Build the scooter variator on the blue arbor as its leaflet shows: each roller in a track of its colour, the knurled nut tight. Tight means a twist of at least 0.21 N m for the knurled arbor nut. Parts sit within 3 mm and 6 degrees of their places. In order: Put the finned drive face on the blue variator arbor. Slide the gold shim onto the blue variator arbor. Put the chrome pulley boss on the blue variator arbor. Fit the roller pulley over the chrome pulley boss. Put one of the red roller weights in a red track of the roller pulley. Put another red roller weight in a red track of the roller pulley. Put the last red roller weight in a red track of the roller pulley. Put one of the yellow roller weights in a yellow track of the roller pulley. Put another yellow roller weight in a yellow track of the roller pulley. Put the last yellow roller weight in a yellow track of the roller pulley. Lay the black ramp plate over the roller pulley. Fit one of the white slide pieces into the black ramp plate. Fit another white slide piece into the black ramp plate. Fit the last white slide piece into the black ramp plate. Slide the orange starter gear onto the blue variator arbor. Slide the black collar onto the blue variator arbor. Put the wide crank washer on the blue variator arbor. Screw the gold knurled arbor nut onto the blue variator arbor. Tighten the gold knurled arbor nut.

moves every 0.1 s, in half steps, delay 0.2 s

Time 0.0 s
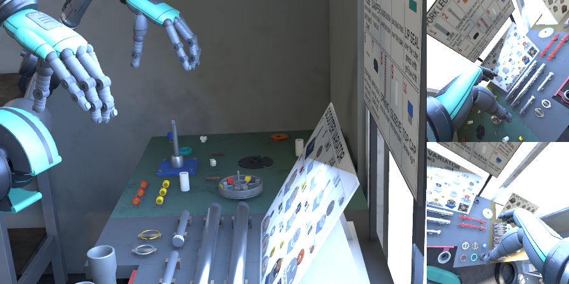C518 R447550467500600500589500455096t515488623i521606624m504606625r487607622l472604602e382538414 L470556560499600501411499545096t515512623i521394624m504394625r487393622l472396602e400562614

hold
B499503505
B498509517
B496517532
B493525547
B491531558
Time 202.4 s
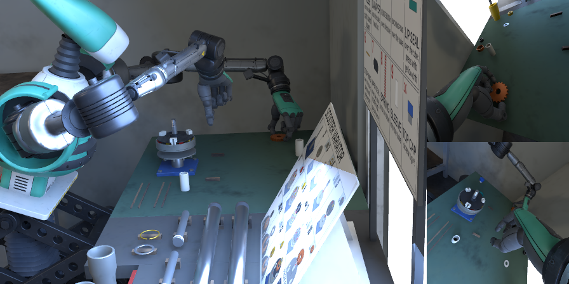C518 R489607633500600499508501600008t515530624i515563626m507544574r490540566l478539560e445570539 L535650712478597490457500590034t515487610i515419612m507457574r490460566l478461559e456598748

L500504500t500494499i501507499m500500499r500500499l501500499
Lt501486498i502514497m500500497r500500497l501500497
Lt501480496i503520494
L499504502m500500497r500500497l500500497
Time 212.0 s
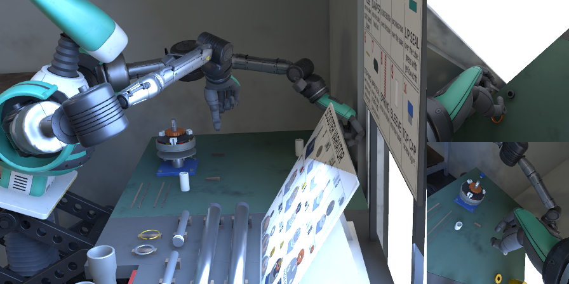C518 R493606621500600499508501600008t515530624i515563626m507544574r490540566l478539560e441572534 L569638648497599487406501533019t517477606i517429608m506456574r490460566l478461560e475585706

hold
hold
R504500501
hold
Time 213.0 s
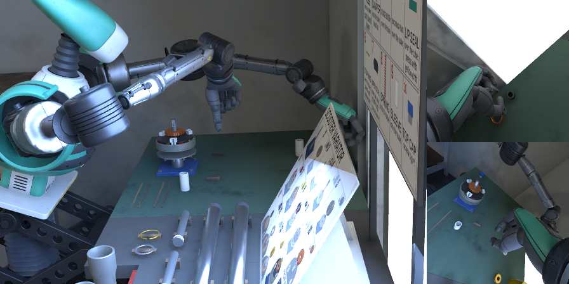C518 R494607621500600499508501600008t515530624i515563626m507544574r490540566l478539560e442572535 L570638648498599486405503532019t517477606i517429608m506456574r490460566l478461560e475585706

L491552486
L488560482r501500500
L491548486
L495532494
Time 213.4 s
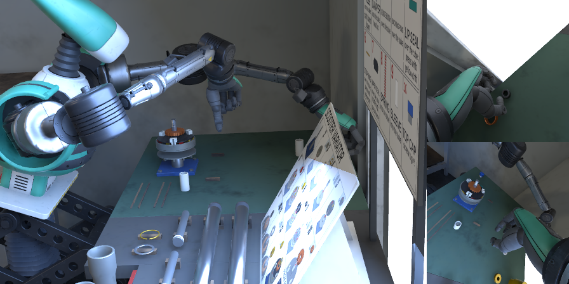C518 R494607621500600499508501600008t515530624i515563626m507544574r490540566l478539560e442572535 L569645646496599487406501533019t517477606i517429608m506456574r489460566l478461560e476588706

L497518500
hold
hold
hold
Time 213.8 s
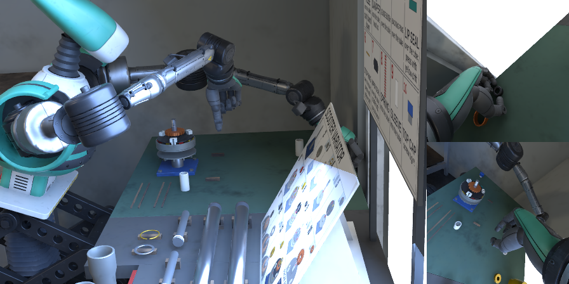C518 R494607621500600499508501600008t515530624i515563626m507544574r490540566l478539560e442572535 L568652645496599487406500533019t517477606i517429608m506456574r490460566l478461560e476591704

L498498499t500497500i500503500
Lt501495500i501505500
hold
Li500505500
Li500505500
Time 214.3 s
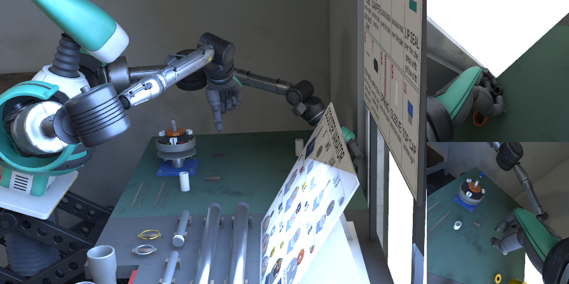C518 R494607621500600499508501600008t515530624i515563626m507544574r490540566l478539560e442572535 L568652645496599487406500533014t517473606i517433608m506456574r490460566l478461560e476591704

Lt500498500i501505500
Lt499501499i500501499
Lt500498498i501502498m500500498r500500498l501500498
Lt500495497i500504497m500500497r500500497
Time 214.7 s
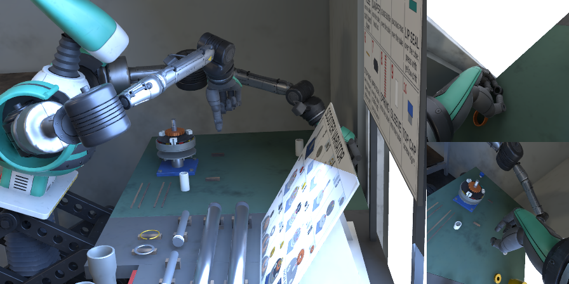C518 R494607621500600499508501600008t515530624i515563626m507544574r490540566l478539560e442572535 L568652645496599487406500533011t518472607i518437608m506456574r490460566l478461560e476591704

Lt501495498m500500497l501499497
Lt501495499i501506498m500500497r500500497
Lt500495499i501507498m500500497r500500497l501500498
Lm500500497r500500497l500500498
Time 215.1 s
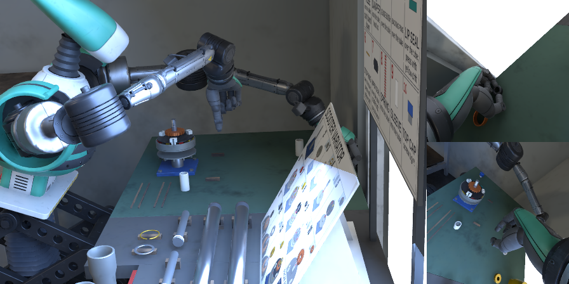C518 R494607621500600499508501600008t515530624i515563626m507544574r490540566l478539560e442572535 L568652645496599487406500533009t518471606i518436607m506456571r490460563l479460557e476591704

Lm500500497r500500497l500500498
hold
R497498500 L497496500m500500497r500499497l500499498
R483498503 L492478501500504500500e500480510
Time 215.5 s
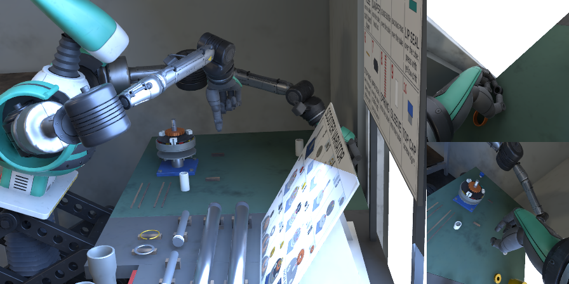C518 R494607621500600499508501600008t515530624i515563626m507544574r490540566l478539560e442572535 L568652645496599487406500533009t518471607i518437608m506456567r490460559l479460554e476591704

R465500507500504500500 L479456505500510500500m500500497l500499498
R446500510500506500500 L449442510500528500500m500499498r499499499
R435498515502508501500 L415438515502546501500
R435498515502508501500 L397434520502556501500
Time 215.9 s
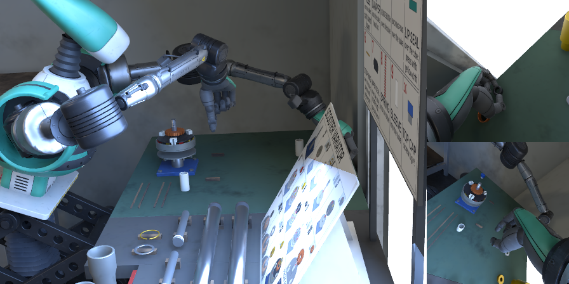C518 R489607622500600499510501600008t515530624i515563626m507544574r490540566l478539560e440572533 L564646645495599487408500539009t518471607i518437608m507456564r491459557l479459552e476588708

R445500512500506500500e474492484 L389432521500560503500r500498499l500499499e465482586
R461500506500504500500 L384432520500562503500e464482575
R477500505 L386430519500564503500
R489500502 L386432519500564503500
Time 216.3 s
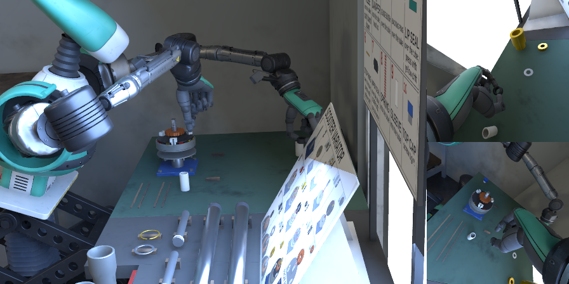C518 R476607625500600500515500599008t515530624i515563626m507544574r490540566l478539560e434572529 L542631649491599491431500573010t518471607i518437608m506455563r490457556l478458551e470583727

L384434520499564504500
L380440520499564504500e474492536
L376450522500564503500e475490531
L372462521502564504500e476500530
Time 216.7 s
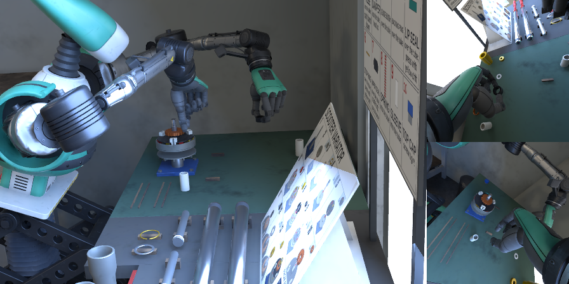C518 R474607625500600500515500599008t515530624i515563626m507544574r490540566l478539560e433571528 L517617654488599496472501596010t518471607i518437608m506455563r490457556l478458551e463581739

L369472522502564504500e479504526
L368486523500564503500e481508523
L370494523500562503500e479504522
L384498520502556504500
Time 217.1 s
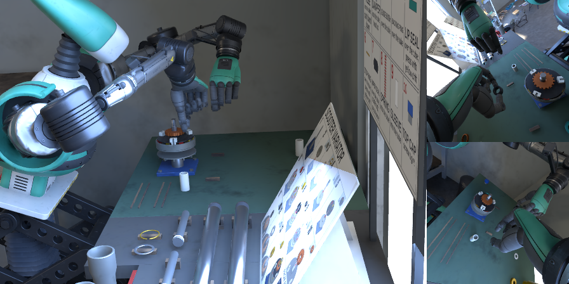C518 R474607625500600500515500599008t515530624i515563626m507544574r490540566l478539560e433571528 L489609659488599503519500598010t518471607i518437608m506455563r490457556l478458551e457581746

L404500517502546504500
L439510510500528503500
L471516506500514503500
L489512502
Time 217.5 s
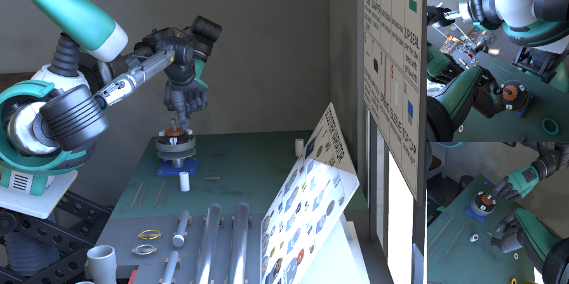C518 R474607625500600500515500599008t515530624i515563626m507544574r490540566l478539560e433571528 L466609663489599507553499585010t518471607i518437608m506455563r490457556l478458551e453582750

L497504500500502503500
hold
hold
hold
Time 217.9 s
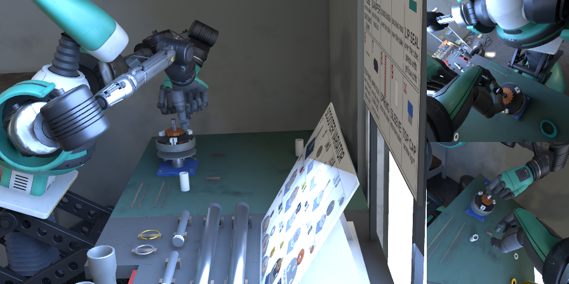C518 R474607625500600500515500599008t515530624i515563626m507544574r490540566l478539560e433571528 L464611663488599508556500583010t518471607i518437608m506455563r490457556l478458551e452583751

hold
hold
R497498500
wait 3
L498508499503500500500
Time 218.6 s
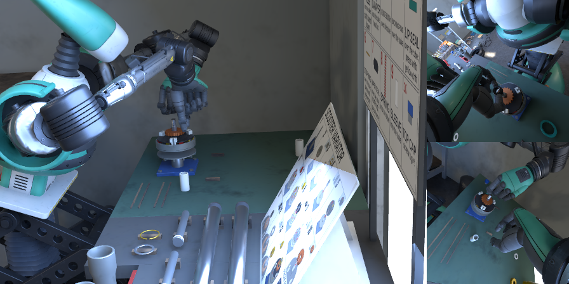C518 R474607625500600500515500599008t515530624i515563626m507544574r490540566l478539560e433571528 L464611663488599508556500583010t518471607i518437608m506455563r490457556l478458551e453583751

L500518497506500499500
L501518498
L500516500
L500512500
L500508500
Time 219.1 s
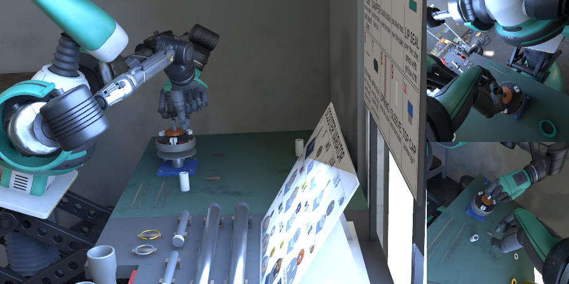C518 R474607625500600500515500599008t515530624i515563626m507544574r490540566l478539560e433571528 L464614663488599511556498582010t518471607i518437608m506455563r490457556l478458551e453584750

L500504500
R498500499
hold
hold
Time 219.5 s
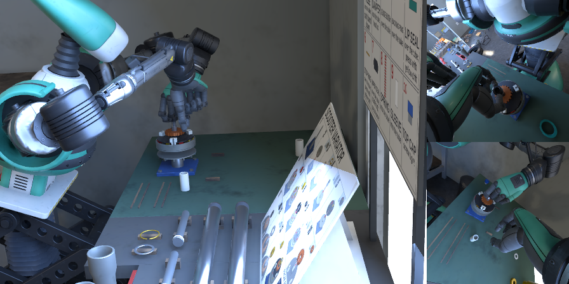C518 R474607625500600500515500599008t515530624i515563626m507544574r490540566l478539560e433571528 L464616663488599510556498583010t518471607i518437608m506455563r490457556l478458551e453585751

L500512500
L500524500e498500503
L500524500
L499516502
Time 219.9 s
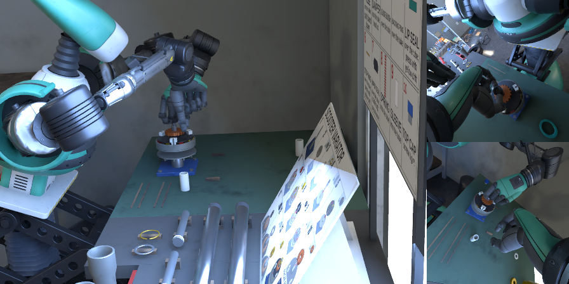C518 R474607625500600500515500599008t515530624i515563626m507544574r490540566l478539560e433571528 L464618663488599511556498583010t518471607i518437608m506455563r490457556l478458551e453585751

L499512502
L499510502
hold
hold
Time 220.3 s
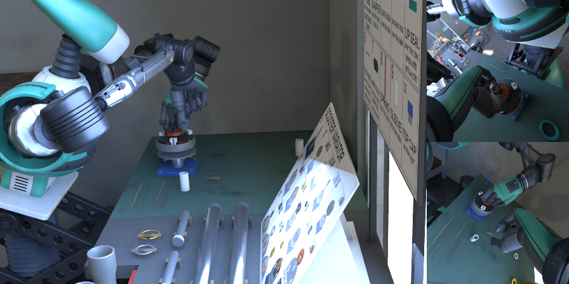C518 R474607625500600500515500599008t515530624i515563626m507544574r490540566l478539560e433571528 L464622663488599511556498583010t517471606i518436608m506455563r490457556l478458551e453586751

hold
Rt500498500i500503500
Rt499490502i499513502
Rt499475502i499527501
Rt500465500i500532499
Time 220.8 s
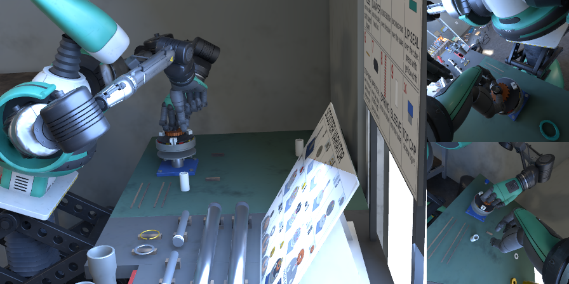C518 R474607625500600500515500599010t515529624i515565626m507544574r490540566l478539560e433571528 L464622663488599510556498583010t517470606i518436608m506455563r490457556l478458551e453586751

Rt501469497i501528496
hold
Rt500492498
hold
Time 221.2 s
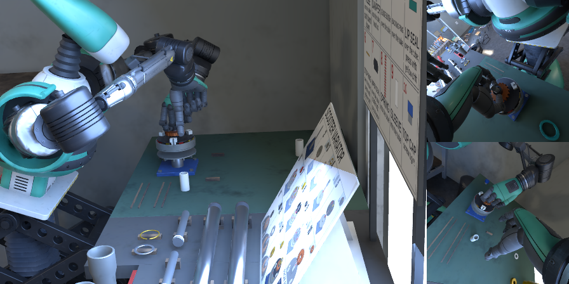C518 R474607625500600500515500599066t515492624i515602625m507544574r490540566l478539560e433571528 L464622663488599510556498583010t517470606i518436608m506455563r490457556l478458551e453586751

hold
R522510501t500507501i500495501 Lt501498499i501504498
R547522499t500512501i500490501 Lt500501500i500501500
R573534498500498500500t500514500i500487501e532506521 Li500499500
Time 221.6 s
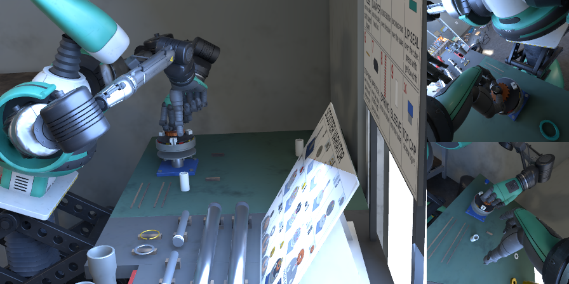C518 R474607625500600500515500599071t515488623i515605624m507544574r490540566l478539560e433571528 L464622663488599510556498583010t517470606i518436608m506455563r490457556l478458551e453586751

R593542498500496500500t500512495i500486493e543508529 L500500500t500502500i500498500
R607548498500496500500t500512489i500487487e554520538 Lt500502500i500498500
R616554497501496498500t501512484i501488484e557528544 L500496500t500503501i500497500
R618556496501496498500t501510487i501490489e559530552 L505476496t499502500m500500502r500501501l500501501
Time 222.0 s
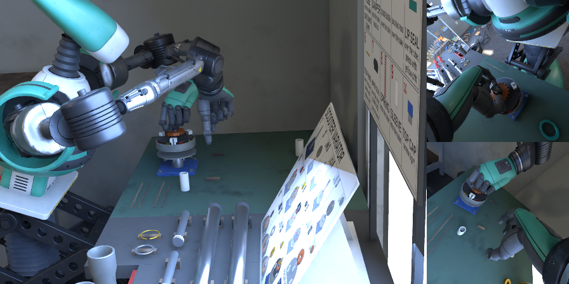C518 R492615624499600500513500599044t515506621i515586621m507544574r490540566l478539560e440573533 L464622663488599511556498583012t517472607i518434608m506455563r490457556l478458551e453586751

R618556496501496498500t499503498i500498499e558534559 L514454498m500501505r500501502
R618554496500496497500t500508498i501492497m500500498r500500498l501501498e559530572 L535444520498496496500t500500499m500500506r500502506l501502505
R616554497500496497500t500502498i500498499m500499500r501500500l501500500 L560450550496490492500m500500506r500501504l501501503
R602546499500496497500t500500497 L577462578493486490500m500500505r500501506l501501505
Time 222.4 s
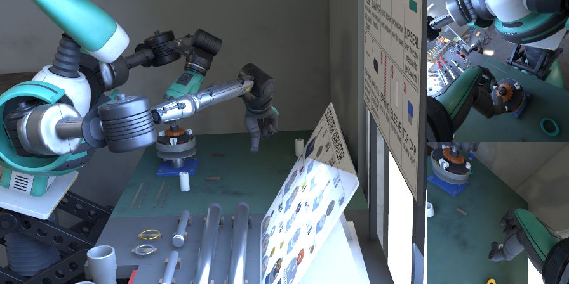C518 R517627624498600501510500599029t516517609i516576610m507544574r490540566l478539560e453580544 L466616663489599510556498583016t517475607i517432608m506456567r490458557l478459552e453584750

R584538499t500500499i500501500m500500501r500500501 L585476591491484489500i500500499m500501504r500501505l500501504
R558526498500498497500t500501500i500501500 L577482588493484490500m500501503r500502503l500501504
R536514498 L564484573494488491500r500500502
R516506499 L544490549496492492500r500500501
